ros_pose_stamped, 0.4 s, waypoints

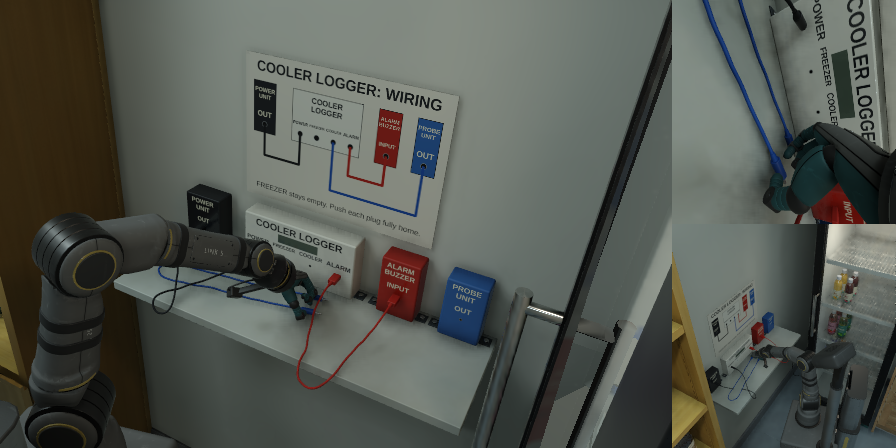R 437 -260 6, -4 -47 -88, 100 -8 0, 14, tips 14 21 91, 14 58 91, 5 37 63. Base. Camera -459 -454 746, 85 15 -51, 21 -97 7
pose: {position: {x: 0.4366, y: -0.2604, z: 0.0058}, orientation: {x: 0.714, y: 0.657, z: -0.177, w: 0.164}}
gripper: {position: 0.0139}
thumb: {thumb_x: 0.0140, thumb_y: 0.0209, thumb_z: 0.0907}
index: {index_x: 0.0142, index_y: 0.0580, index_z: 0.0913}
middle: {middle_x: 0.0054, middle_y: 0.0369, middle_z: 0.0626}
base: {forward: 0.0000, left: 0.0000, turn_left: 0.000}

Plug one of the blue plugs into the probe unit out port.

pose: {position: {x: 0.4360, y: -0.2600, z: -0.0001}, orientation: {x: 0.715, y: 0.656, z: -0.176, w: 0.164}}
gripper: {position: 0.0129}
thumb: {thumb_x: 0.0140, thumb_y: 0.0224, thumb_z: 0.0907}
index: {index_x: 0.0142, index_y: 0.0565, index_z: 0.0913}
middle: {middle_x: 0.0054, middle_y: 0.0369, middle_z: 0.0627}
base: {forward: 0.0010, left: -0.0001, turn_left: 0.000}
